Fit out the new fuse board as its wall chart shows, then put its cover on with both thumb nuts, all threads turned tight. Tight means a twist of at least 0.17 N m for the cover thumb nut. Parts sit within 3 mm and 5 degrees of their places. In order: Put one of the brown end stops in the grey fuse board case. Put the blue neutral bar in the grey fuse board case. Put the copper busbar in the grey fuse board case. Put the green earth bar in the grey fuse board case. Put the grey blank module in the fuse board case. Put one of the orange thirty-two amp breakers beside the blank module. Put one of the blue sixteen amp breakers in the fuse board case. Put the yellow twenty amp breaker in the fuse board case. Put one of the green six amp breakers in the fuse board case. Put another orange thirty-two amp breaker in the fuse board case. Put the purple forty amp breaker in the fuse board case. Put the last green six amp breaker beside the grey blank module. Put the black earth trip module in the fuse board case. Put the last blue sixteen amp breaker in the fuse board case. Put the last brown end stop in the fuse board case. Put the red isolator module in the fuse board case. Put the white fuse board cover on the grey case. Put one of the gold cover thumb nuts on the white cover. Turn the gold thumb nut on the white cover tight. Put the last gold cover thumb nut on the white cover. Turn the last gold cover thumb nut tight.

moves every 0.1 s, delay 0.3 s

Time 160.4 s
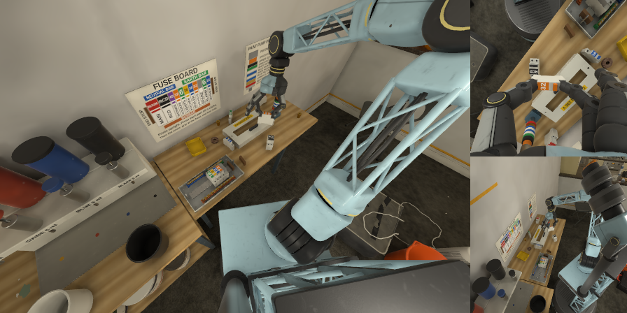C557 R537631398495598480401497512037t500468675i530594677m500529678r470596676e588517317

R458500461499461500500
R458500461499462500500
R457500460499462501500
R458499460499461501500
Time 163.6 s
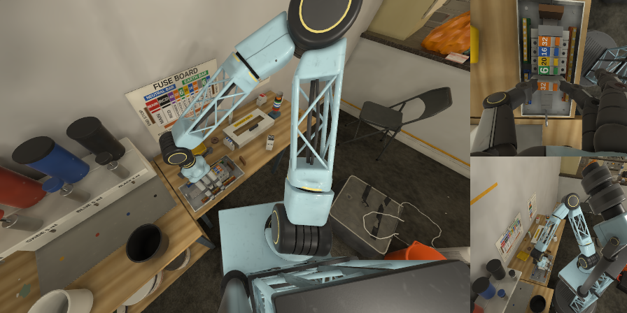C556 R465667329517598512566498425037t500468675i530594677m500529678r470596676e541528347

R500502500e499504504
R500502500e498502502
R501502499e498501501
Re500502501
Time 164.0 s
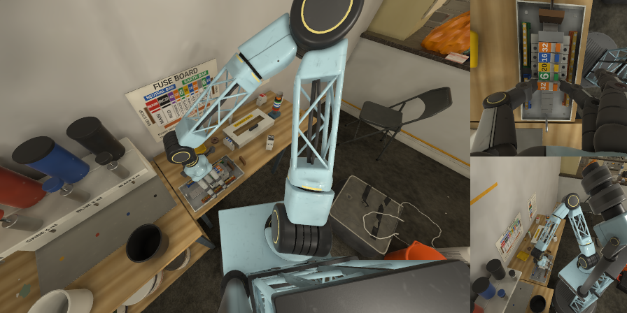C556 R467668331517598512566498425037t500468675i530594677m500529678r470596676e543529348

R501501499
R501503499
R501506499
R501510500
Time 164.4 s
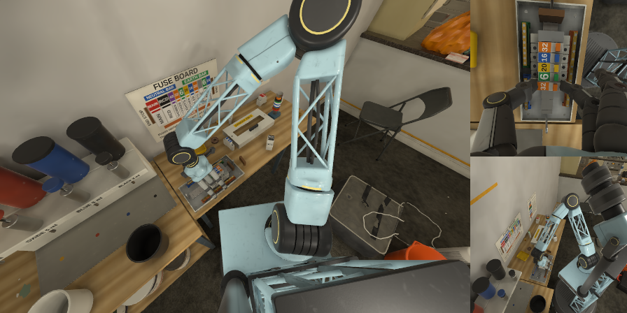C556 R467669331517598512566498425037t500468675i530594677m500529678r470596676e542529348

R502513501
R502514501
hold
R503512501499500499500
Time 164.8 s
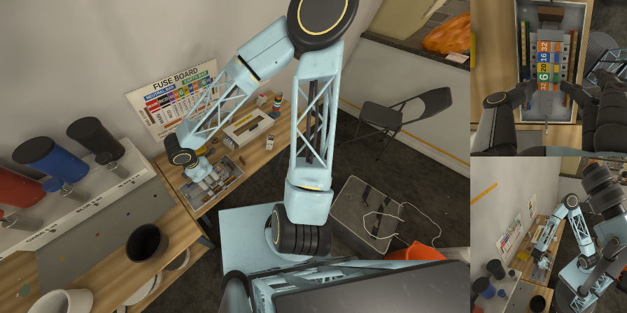C556 R467670331517598512566498425037t500469675i530594677m500529677r470596676e541530349

hold
hold
R502507500500500500500
R501502500501500501500
R500499500
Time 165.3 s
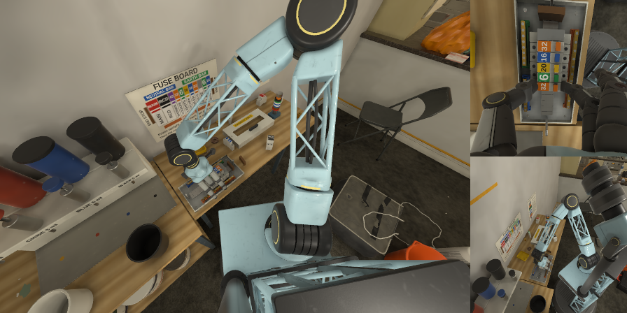C556 R467670331516598513566499424037t500469674i530594677m500529677r470596676e541530349

R500498500
R500497500
R500497500501500501500
hold
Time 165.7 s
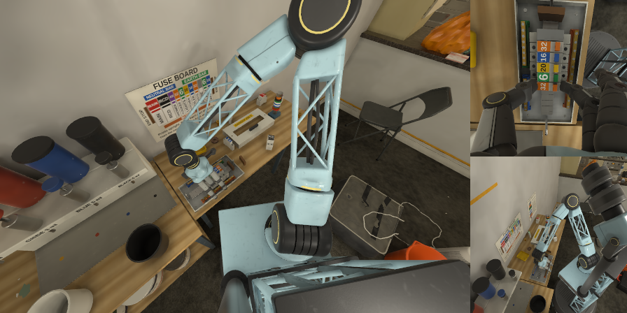C556 R467670330516598513565500424037t500468675i530594677m500529677r470596676e542529348

hold
R499498500t500520493m500469488r500499500
R499498500501499500500t500499500m500499500r500499500
Rm500500501r500501500
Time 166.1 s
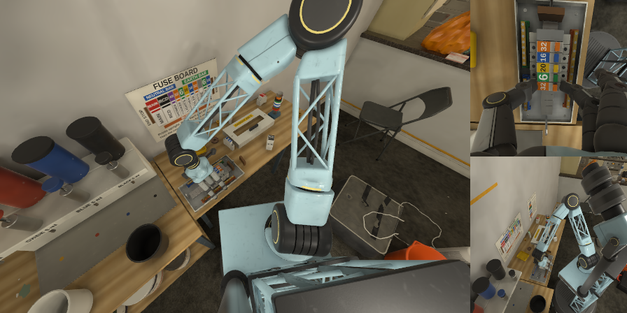C556 R467670330516598514566500424037t500468675i530594677m500529677r470596676e542529347

R500498500501500501500m500499500r500501500
Rt500499500m500499500
R500498500m500499499
R500492500t500495500i500502499m500503499r500502499
R500483500t500490500i500516491m500509499r500515492
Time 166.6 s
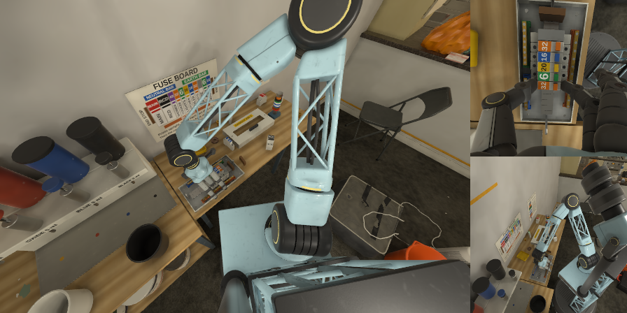C556 R467669330515598514566501425042t500466675i530594677m500532679r470596676e542528347

R501469501500501500500t500488500i500520488m500513499r500517490
R502457502499502500500t500492500i500520488m500509500r500520487
R505450506499505500500i500514490r500514490e533487479
R508449512500509499500i500510492r500511491e537494487
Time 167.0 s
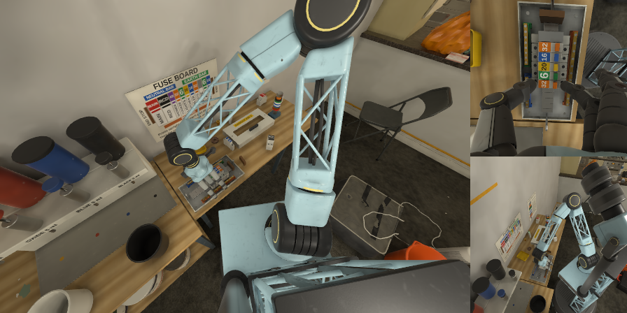C556 R467666330515598515566501425050t500462675i530598675m500535678r470600674e544526344

R515454522500517499500t500499501i500506495r500506495e536496487
R521460531500524499500i500505496r500503497
R528471539499531499500i500505496r500505496
R531484544499535499500i500504496r500503497
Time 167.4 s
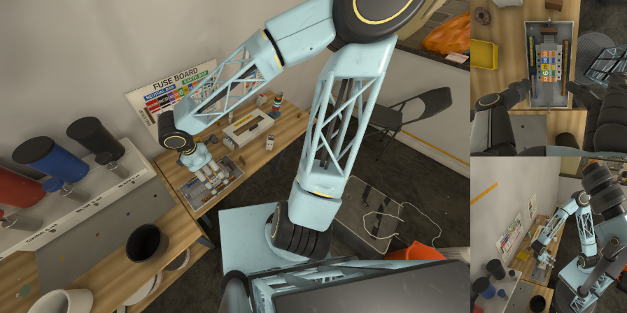C556 R469647333516598513561501420066t500455675i530618663m500544678r470622660e557521337

R534494548500538499500
R534498548500538499500i500503497
R534500548500538500500i500504496
R534500548500538500500
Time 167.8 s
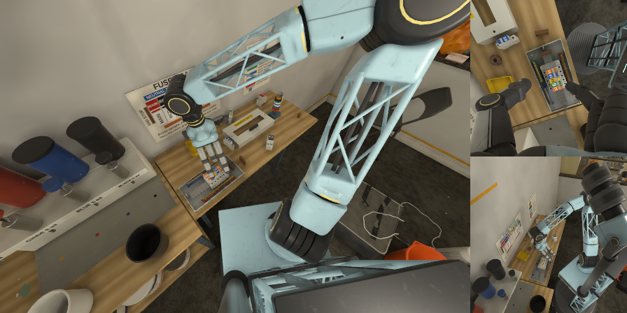C556 R479634347520598505524500403067t500454676i530622659m500544678r470624658e570519330

R535500548501537499500
R534500547501537499500i500503497
R534501547500537500500e509505505
R535500547500537500500e511507508
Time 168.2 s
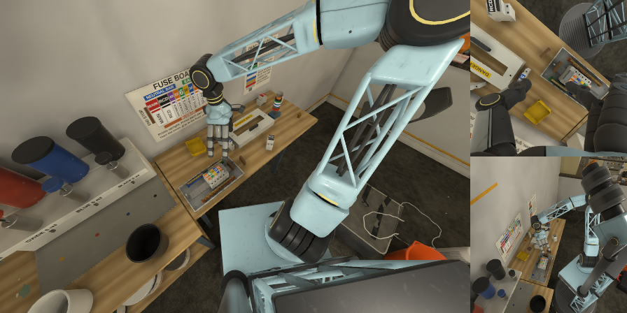C557 R493634367519598493469499405067t500454676i530622660m500544678r470625657e575518326

R536500547500537499500e510508509
R534500546501537499500i500503497e508508509
R524501533501526500500e505506506
R511500515501511500500e502502502
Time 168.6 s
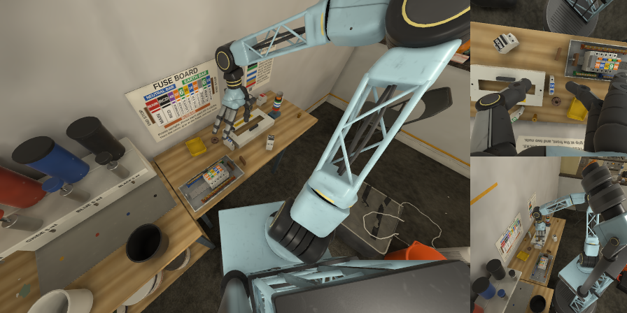C556 R507634387512598483424498435067t500454676i530621661m500544678r470625657e578520328

Ri500503497
hold
R500500500500500500500i500503497
R510500513500511500500i500506495
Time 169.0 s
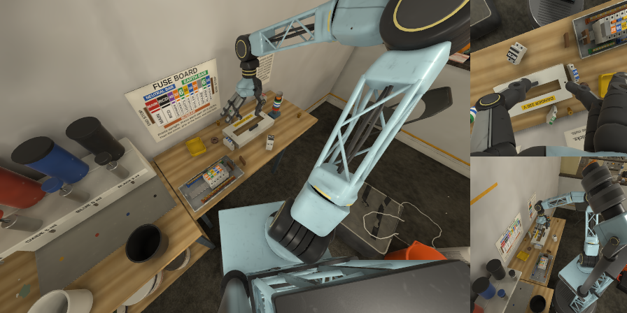C557 R517634400505598480406498467067t500454676i530620662m500544678r470625657e581523331

R523500531500525500500
R533501544500535500500i500505496
R536501547500538500500i500503497
R535500546500538500500
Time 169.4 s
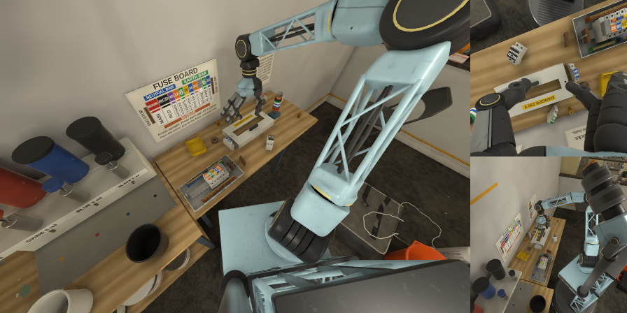C556 R518633402505598480404499472067t500454676i530619662m500544678r470625657e581523332

R534500546501537500500e510514514
R535500547501537500500
R535500546501538500500
R534500546501538500500
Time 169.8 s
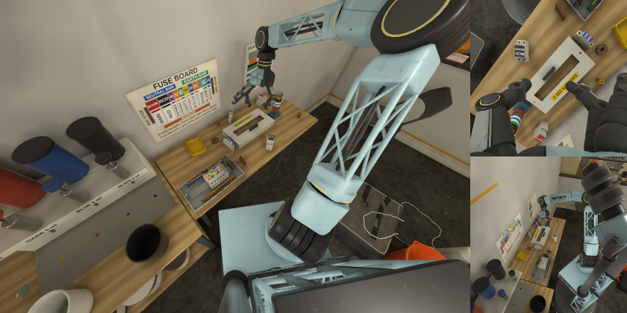C556 R531634421494598480403499524067t500454676i530624658m500544678r470625657e584527337

R534501545501537500500
R534500546501537500500
R534500545501537500500
R533500545501538500500e503516516
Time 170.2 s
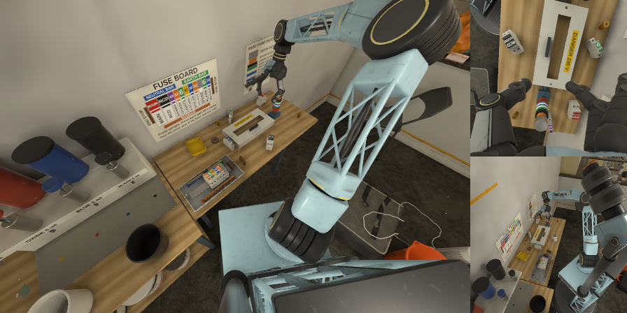C556 R545634440484598486429499571067t500454676i530625657m500544678r470625657e587533343

R533500545501538500500
R533501546501538500500
R533504546501537499500
R531512544501536499500
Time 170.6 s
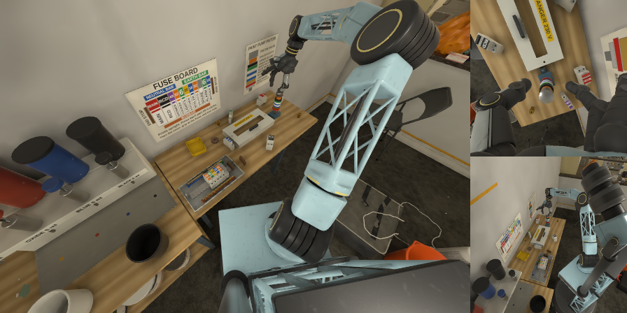C556 R559634459479598496475499597067t500454676i530625657m500544678r470625657e588540350

R529522541501533499500
R523533533502527499500
R516542524502520499500
R509546513501512499500
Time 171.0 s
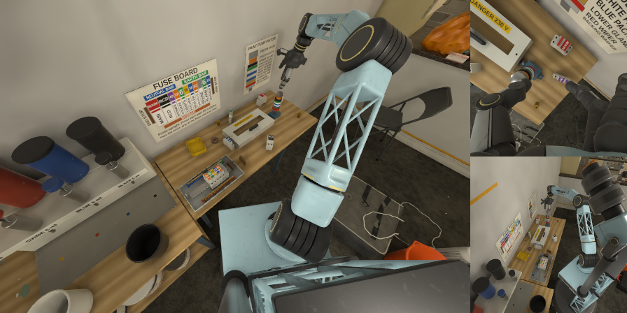C556 R573636478480598507529499596067t500454676i530625657m500544678r470625657e586549359

R504546507501505500500e506517509
R501538503501502500500e507513506
R501525500
R499513499
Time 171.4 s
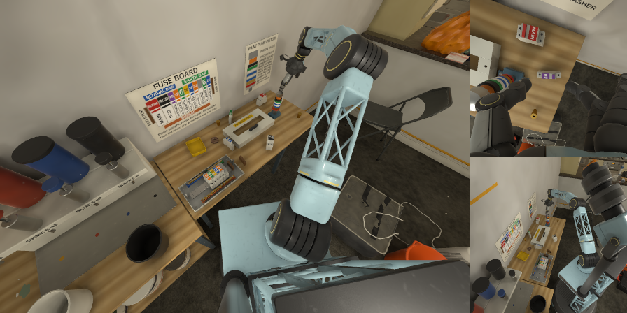C556 R580651489484598513556498583067t500454676i530625657m500544678r470625657e585559367

R499506499
hold
R500501500
hold
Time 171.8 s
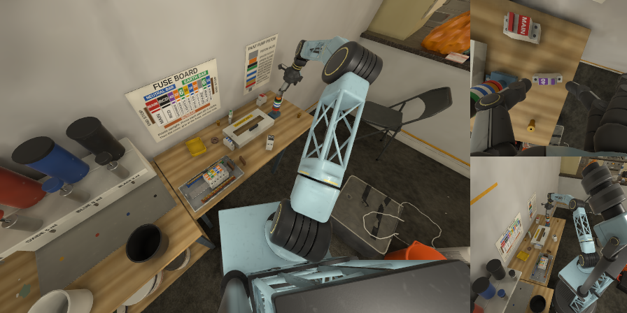C556 R581663490484598514558498582067t500454676i530625657m500544678r470625657e587563369

hold
R500506500500498500500t500501500
R499513500500497500500t500504500m500496501
R499517500500497500500t500505500
R499515500500498500500t500505500m500495500
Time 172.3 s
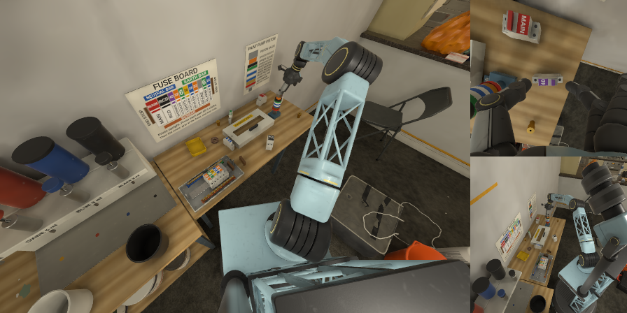C556 R581664490484598514557497582067t500454676i530625657m500544678r470625657e587563369

R500509499t500505500m500495500
R500505500500499500500t500506500m500494500
Rt500506500m500495500
R500500500t500506500m500494500
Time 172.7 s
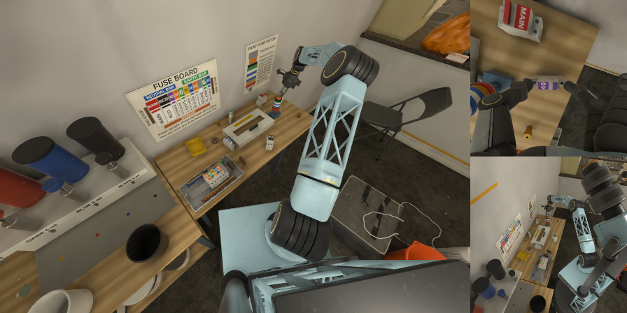C556 R581670490484598513554498584058t500458676i530625657m500540678r470625657e588566370

Rt500506500m500494500
Rt500506500m500494500
Rt500502500m500499500
Rt500515496i500497503m500478493r500497503
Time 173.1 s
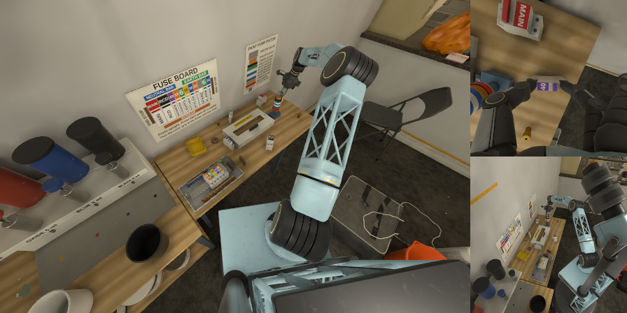C556 R581671489483598513554498584045t500465676i530625657m500533678r470625657e588567371

Rt500529489i500493506m500457481r500493506
Rt500539481i500493506m500444467r500493506
R500498500i500492506m500445468r500492506
R500491500t500539482i500492506m500443467r500492506
R500481500t500538483i500492506r500492506
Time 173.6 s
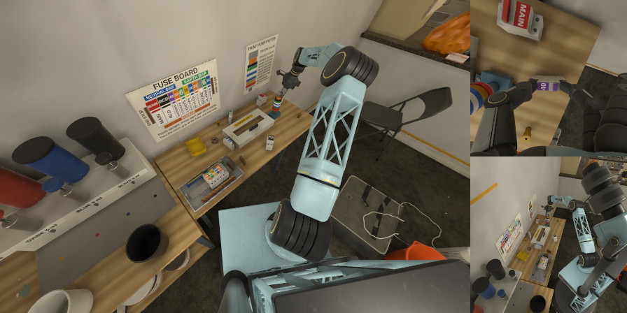C556 R581671489483598513554498584039t500468676i530622659m500530678r470622659e588567371

R500465500i500492505r500492505
R500451500i500492505r500492505
R500443500i500492505r500492505
R498440499500499500500i500492505r500492505
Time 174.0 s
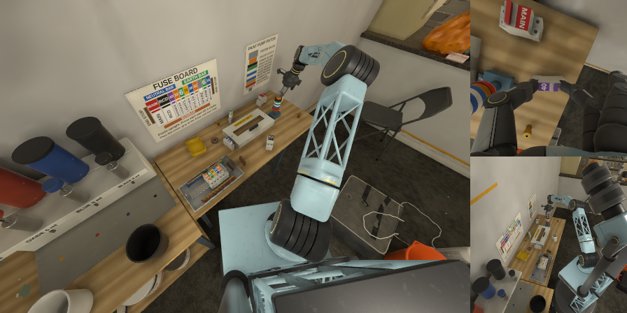C557 R581668489483598513554498584037t500470675i530613667m500530678r470613667e588566370

R490443494500493500500i500493504r500493504e495483490
R480449488500486500500e496482489
R466467479500476500500e496481487
R455485472499468500500e496482487
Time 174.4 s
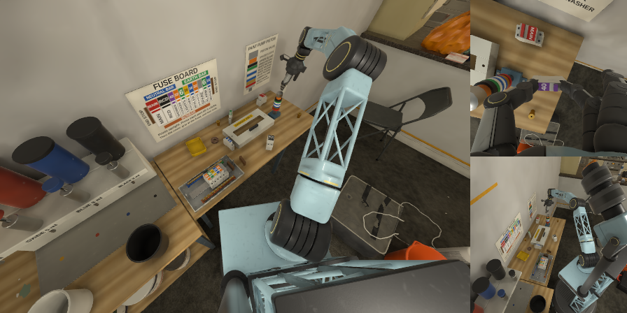C556 R581646489484598514553497584037t500470675i530603673m500530678r470603673e585558366

R449497466499464500500i500499500m500443467r500498501
R450500465499463500500
R451500463500463500500i500498500
R451500463499462501500i500497501
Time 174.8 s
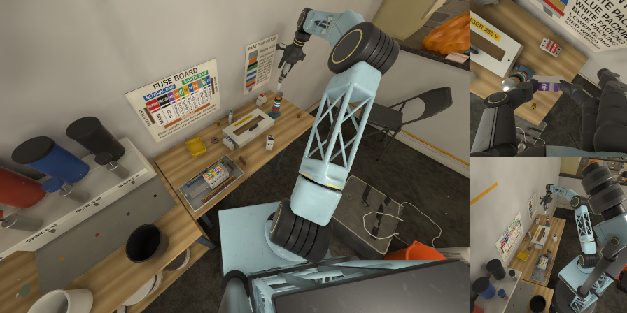C556 R568631481481598508525497597037t500470675i530599675m500530678r470599675e583550361

R452500461499462501500
R452500461499462501500
R453500459499462500500e495491493
R454500458499462500500
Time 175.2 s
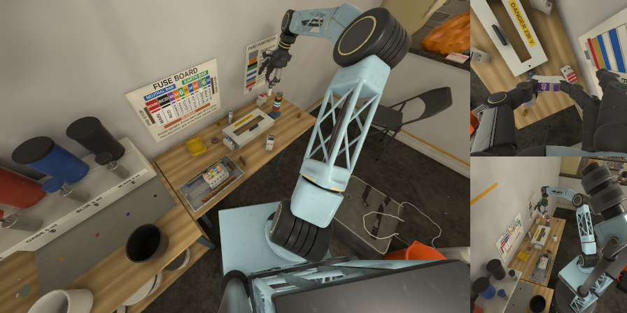C556 R547631466480598497472497596037t500470675i530596675m500530678r470598676e581543356

R457500458499462500500
R457499456500462501500
R458500455499462501500
R460499454499462500500
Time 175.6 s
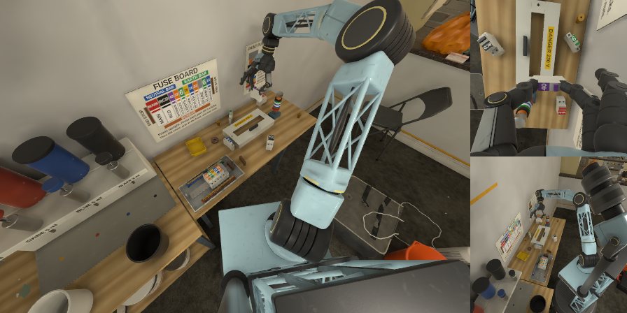C556 R528631449485598487426498567037t500470675i530595676m500530678r470598676e578538352

R461500453499462500500e492492493
R462499452500462500500e493492493
R464499451500463500500e492492492
R467499453499465500500
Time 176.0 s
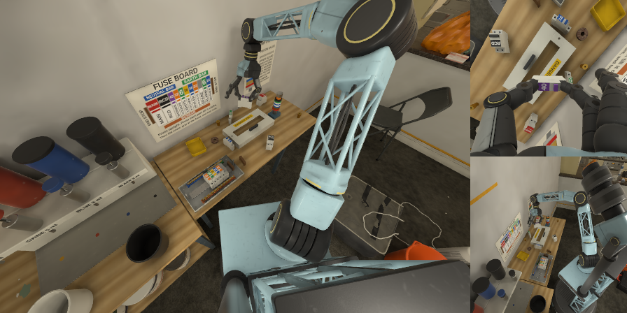C556 R511631430494598480402498518037t500470675i530595676m500530678r470598676e574533349

R479500469499478500500
R492499489499492500500
hold
hold
